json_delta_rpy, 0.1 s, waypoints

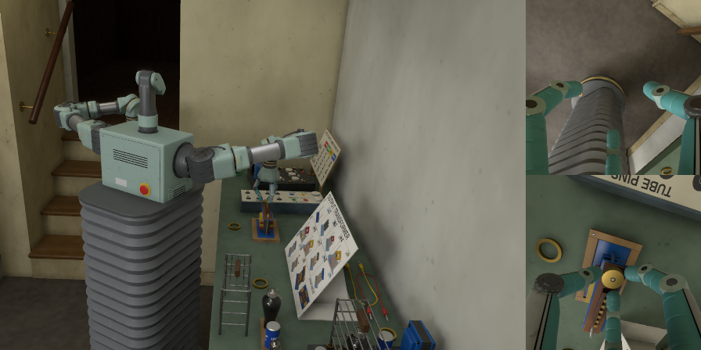R 468 -267 975, 0 0 -100, 30 -95 0, 32, tips 0 -24 146, 21 12 147, -20 12 147. L 399 401 1050, 1 0 -100, 100 0 1, 81, tips 0 48 146, 42 -25 146, -42 -24 147. Base. Camera -1159 -1000 1779, 84 39 -36, 45 -89 8

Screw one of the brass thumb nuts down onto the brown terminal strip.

{"right": {"position": {"x": -0.1, "y": 0.1, "z": 0.2}, "rotation": {"roll": 0.0, "pitch": 0.0, "yaw": 39.0}, "thumb": {"thumb_x": 0.0, "thumb_y": 0.3, "thumb_z": 0.1}, "index": {"index_x": -0.2, "index_y": 0.0, "index_z": 0.0}, "middle": {"middle_x": -0.1, "middle_y": 0.2, "middle_z": 0.1}}, "left": {"position": {"x": -0.1, "y": 0.4, "z": -0.2}, "thumb": {"thumb_x": 0.0, "thumb_y": -0.1, "thumb_z": 0.0}, "index": {"index_x": -0.3, "index_y": 0.2, "index_z": 0.0}, "middle": {"middle_x": 0.3, "middle_y": 0.3, "middle_z": 0.0}}, "base": {"forward": 0.3, "left": -0.1, "turn_left": 0.1}}
